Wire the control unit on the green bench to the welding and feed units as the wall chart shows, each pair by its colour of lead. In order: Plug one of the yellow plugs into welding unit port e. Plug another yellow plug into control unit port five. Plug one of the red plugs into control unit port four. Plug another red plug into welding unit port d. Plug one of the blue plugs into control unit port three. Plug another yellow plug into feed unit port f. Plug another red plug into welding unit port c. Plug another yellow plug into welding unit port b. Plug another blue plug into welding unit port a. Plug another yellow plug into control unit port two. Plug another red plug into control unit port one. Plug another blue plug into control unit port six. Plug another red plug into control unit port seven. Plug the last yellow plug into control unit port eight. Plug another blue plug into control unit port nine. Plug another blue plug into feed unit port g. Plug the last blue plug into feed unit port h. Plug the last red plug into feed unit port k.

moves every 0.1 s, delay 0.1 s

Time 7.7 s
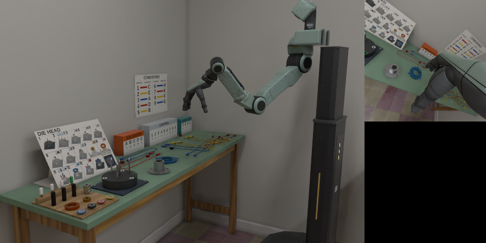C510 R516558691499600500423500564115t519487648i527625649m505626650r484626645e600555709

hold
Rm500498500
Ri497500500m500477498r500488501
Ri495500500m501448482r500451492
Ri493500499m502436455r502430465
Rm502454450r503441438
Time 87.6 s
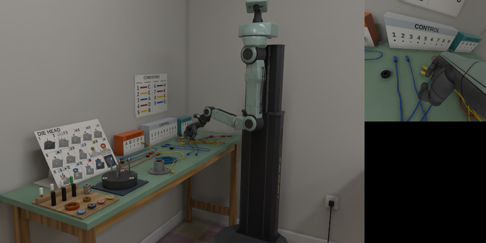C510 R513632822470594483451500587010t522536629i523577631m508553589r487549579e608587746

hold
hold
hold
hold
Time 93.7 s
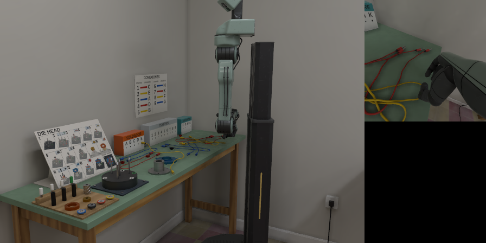C510 R577637849470594517550501586010t522536629i523577631m508553589r487549579e562587728

R494520504
R498515501
R500508500
hold
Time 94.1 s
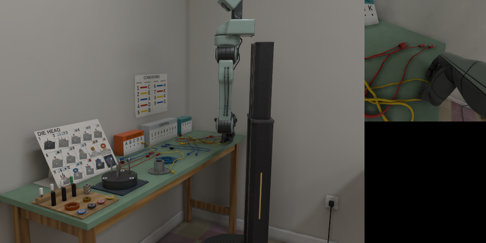C510 R576644850470594517550500586010t522536628i524577630m508553589r487549579e562587729

R500502499
Rt500501500i500498500
Rt500505500i500495500
hold
Rt500503501i501496501
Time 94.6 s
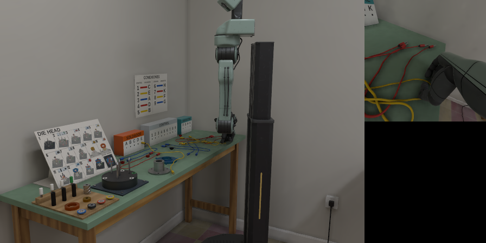C510 R576644850470594517550500586005t523539628i524573630m508553589r487549579e562587729

Ri501496501
Ri500495500
Rt499502500i500495500
Rt499503500i500495500
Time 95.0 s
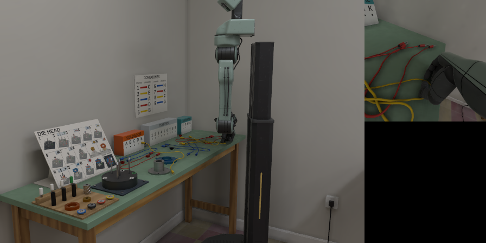C510 R576644850470594517550500586001t523541628i524568631m508553589r487549579e562587729

Rt500504500i501495500
Rt500504501i501495500
Rt500503501i501495500
Rt499503501i500496499
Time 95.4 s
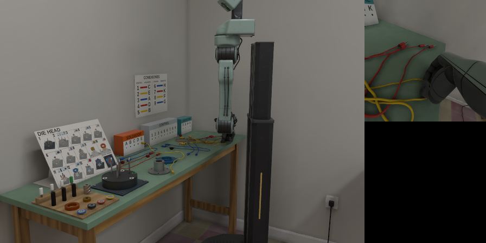C510 R576644850470594517550500586000t523545628i526562631m508553589r487549579e562587729

Rt499504501i500497499
Rt499504500
Rt500500499i501498499
Rt500503498i501495497m500499499r500500499
Rt500506497i501492495m500500496r500500496
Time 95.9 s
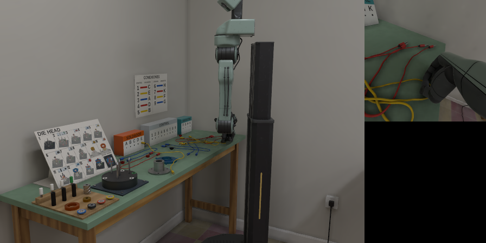C510 R576644850470594517550500586000t523545628i526562631m508553589r487549579e562587729

Rt500507497i501492495
Rm500500496r500500496
Rm500500496r500500497
Rm500500496r500500497
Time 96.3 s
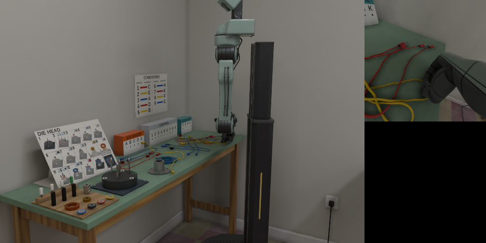C510 R576644850470594517550500586000t523546628i525562631m508553584r487549574e562587729

Rm500500496r500501497
Rm500500496r500501497
R501501499499500500500r500501497
R505495494495500503500m500500497r500501497
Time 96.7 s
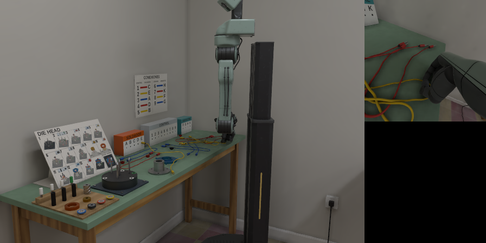C510 R576644850470594517550501586000t523546628i525562631m508553579r487550570e562587729

R510488488489500506500m500501497
R512486485486500509500r500501498
R512488482484499509500r499501499
R510491477483499509500
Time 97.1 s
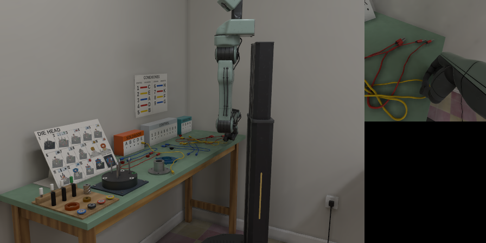C510 R580639843460591499549522584000t523546628i525562631m508554576r486551568e563587735

R506494473485500508500
R500497467491500505500
R495500463
R491501461500499500500
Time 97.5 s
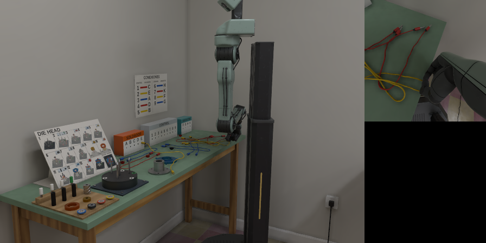C510 R580638829453587487547537580000t523546628i525562631m508554576r486551568e562587731

R489502462502500499500t500506498i501493496
R487503463504500498500t500506497
R484503464505500497500t501507497i502492495
R480502466506500496500
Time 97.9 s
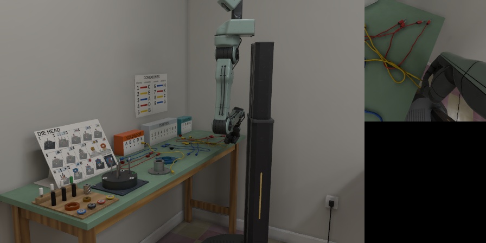C510 R574638812456589492548531582000t523546629i525562631m508554576r486551568e553584712

R477502467507500496500
R476502468508500496500
R475502470509500495500
R478502477508500495500
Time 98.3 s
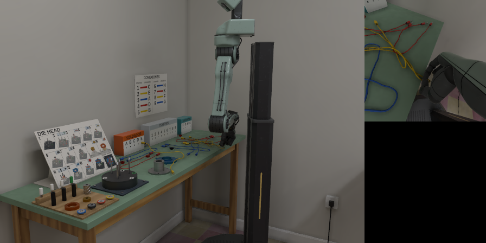C510 R564639799463593503550517585000t524546629i527561631m508554576r486551568e548575687

R481501483507500496500
R483501487506500497500t499505498i500494496
R486501489505500498500t499503498i499496497
R488501491504500498500m500500501r501500501
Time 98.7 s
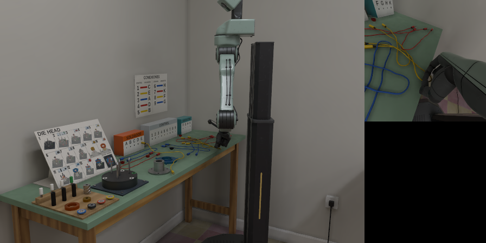C510 R557639793468594512550506586000t523546629i526562631m508554576r486551568e560568674

R488502492504500498500m500499502
R490501493504500498500r500499502
R494500496503500499500
Rm500500501
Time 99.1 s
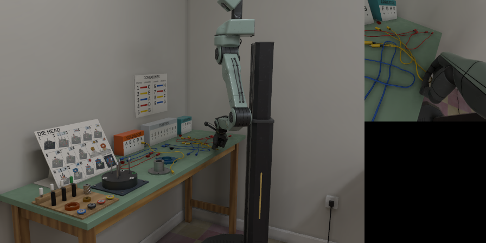C510 R553640790470594517550500586000t523545628i525562631m508553578r486550570e576565671

R499500500
hold
hold
hold
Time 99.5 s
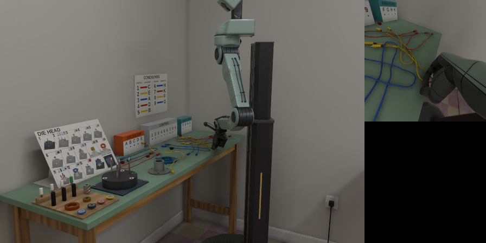C510 R553640790470594517550500586000t523545628i525562631m508553578r486550570e577565671

R500504503
R500508506t500503499
R500509506t499496503i499504502m500500502r500499502
R500507505t500502500i500501499r501499506
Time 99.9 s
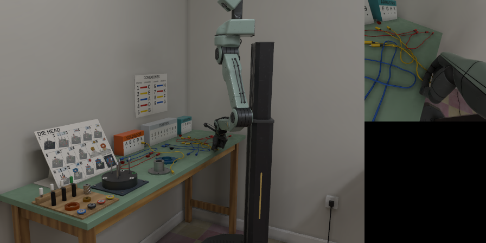C510 R553642792470594517550500586000t523545629i525562631m508553579r486550570e575567673

R500504504t500499499i499507499m500499509r500499507
Rt500496499i499509499m500500506r500500507
Rt500490500i499513500m500501505r500499505
Rt500488500i499512500m500500503
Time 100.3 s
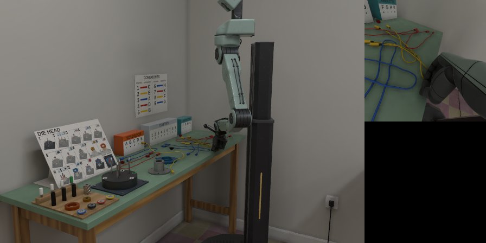C510 R553643793470594517550500586003t522541629i524572631m508553586r486549579e574568674

Rt500487501i499511500m499500503
Rt500489501i498510500
Rt499490500i498510500m500500501
Rt498488506i498510506
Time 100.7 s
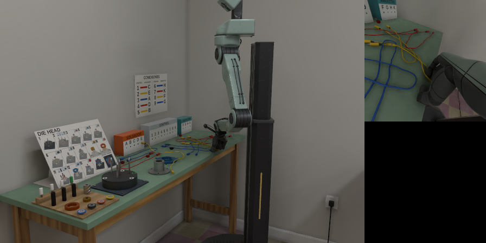C510 R553643793470594517550500586024t522526629i522586630m508553589r487548580e574568674

Rt497484512i497509510
Rt497481517i497515518
Rt497481516i499518517
Rt498480510i500514511
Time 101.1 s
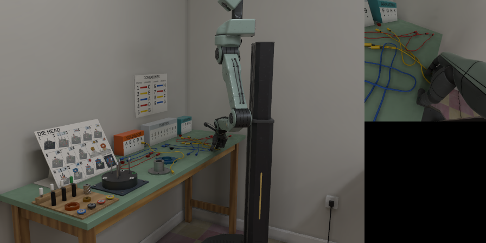C510 R553639794470593519550499586034t522518645i520591648m508553589r487548580e574567673

R499518497498500499500i500517504
Rt498485499i499518500
Rt498485499i499518499
Rt495495500i499511499r500500499
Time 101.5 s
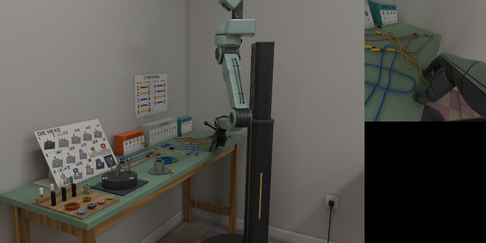C510 R553638794470593520550497586047t525507649i522595652m508553589r487548580e575566672

Rt495506500i499504498m500500497r500500497
Rt495512500i499492498m500500496r500500496
Rt495509500i499495499r500500496
R500517498t495507500i499497500m500500496r500500496
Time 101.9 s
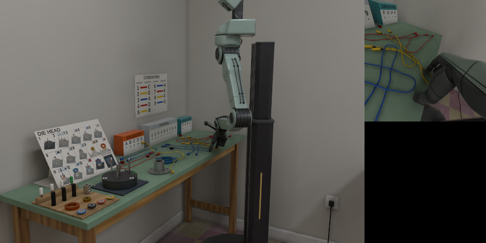C510 R553639794469593519550499587049t525508649i521601650m508553585r487548575e574567673

R500507498t495505500i499499500m500500496r500500497
R500494498t495503500i498500500m500500496r500501497
R501478499t495500500i498500500
R501466501t498497500i499502500m500500507r500500507
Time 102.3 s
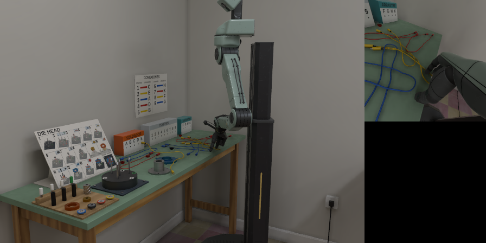C510 R553634793470594517550500586046t520512649i520601650m508553581r487549572e575566672

R500477499t500495500i500505500r500499507
R499493499t500496500m500500507r500500506
hold
R500501501
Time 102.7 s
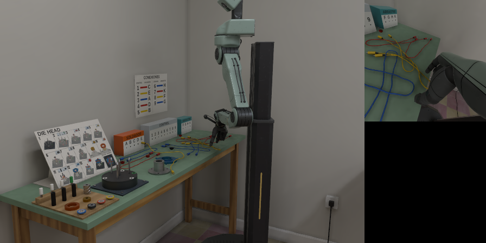C510 R553628793470594517550500586053t519507649i520605650m508552589r487549579e575565671

hold
R500500502
R498499513500501500500
R496499527500503500500t500503499i500498500
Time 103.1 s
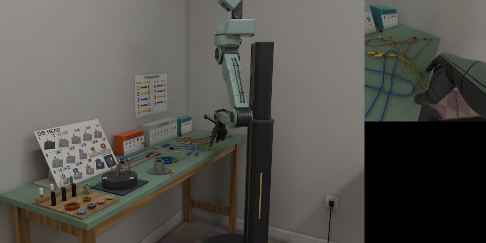C510 R553628795470594518551500586053t519507649i520606650m508552590r487549580e575567673

R493498541500507500500t500508494i500495498
R492497548500512500500t501512486i500492492
R492496549500516500500t503512481i501491487
R492496547500518499500t502508486i502491484
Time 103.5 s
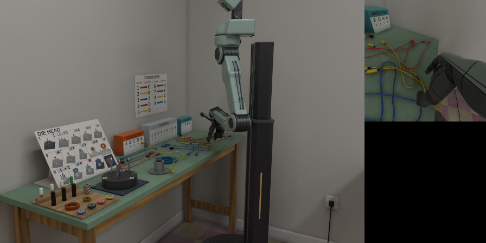C510 R550627815473594522565500576035t521520635i520596642m508552590r487549580e575579694

R492496545500519499500t501507493i502491488
R492497543500518499500t500508498i502491494
R492497543500518500500t500510500i501490499
R492497544500518500500t500506500i501490500
